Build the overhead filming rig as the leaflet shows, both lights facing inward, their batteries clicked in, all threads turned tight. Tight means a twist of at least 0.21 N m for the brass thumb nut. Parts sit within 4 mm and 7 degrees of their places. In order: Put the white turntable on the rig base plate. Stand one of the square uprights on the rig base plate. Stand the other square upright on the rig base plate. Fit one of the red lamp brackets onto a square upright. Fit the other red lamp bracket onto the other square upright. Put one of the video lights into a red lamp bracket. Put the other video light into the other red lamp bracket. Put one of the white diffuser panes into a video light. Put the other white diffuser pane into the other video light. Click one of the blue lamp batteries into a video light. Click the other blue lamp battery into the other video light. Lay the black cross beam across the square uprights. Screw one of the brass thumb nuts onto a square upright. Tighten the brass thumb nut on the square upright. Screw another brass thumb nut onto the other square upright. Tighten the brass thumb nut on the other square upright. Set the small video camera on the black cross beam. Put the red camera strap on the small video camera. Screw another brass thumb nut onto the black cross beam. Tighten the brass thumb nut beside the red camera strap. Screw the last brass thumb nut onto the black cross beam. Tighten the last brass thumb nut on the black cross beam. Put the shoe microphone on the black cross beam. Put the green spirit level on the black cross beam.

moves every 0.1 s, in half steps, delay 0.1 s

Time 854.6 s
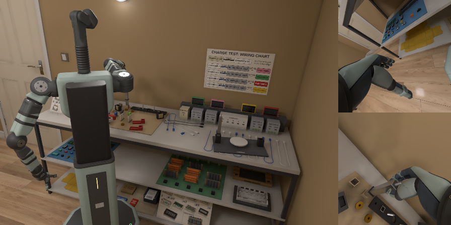C524 R412659742501600500531500595015t513526604i519554605m505554605r492534549e402589651 L305772563500600500534500406081t513510603i518411604m503410605r489410602e309660515

R503414498
R502396499t500513496r500501499
R503384496
R503394496
R503420496
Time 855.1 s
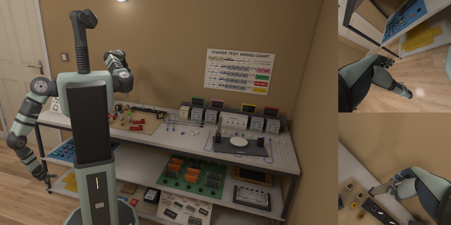C524 R412636742501600500531500595015t512526604i519554605m505554605r492535547e404576648 L305772563500600500534500406081t513510603i518411604m503410605r489410602e309660515

R503452498
hold
R502494499
hold
hold
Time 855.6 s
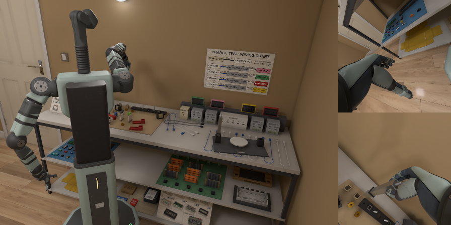C524 R412624742501600499531500595015t512526604i519554605m505554605r492536547e407571648 L305772563500600500534500406081t513510603i518411604m503410605r489410602e309660515

B498497497
B493489489
B486476477
B479464465
B473456456
